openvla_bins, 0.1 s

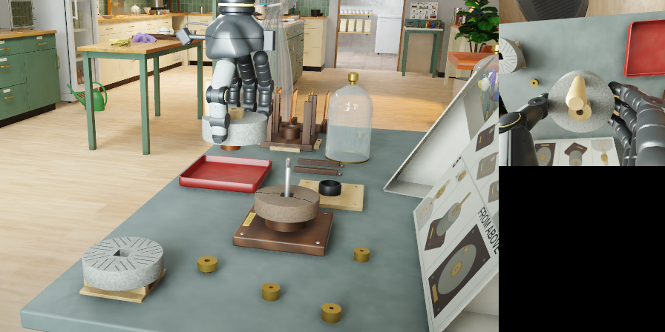R -24 -76 929, -2 96 29, 34 -27 90, 102, tips 0 -65 176, 30 54 178, 0 61 178, -30 53 178. Camera 1190, 2 -95 -30

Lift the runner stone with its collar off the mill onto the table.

116 130 134 130 122 126 146 128 127 128 128 128 128 128 128 128 128 129 128
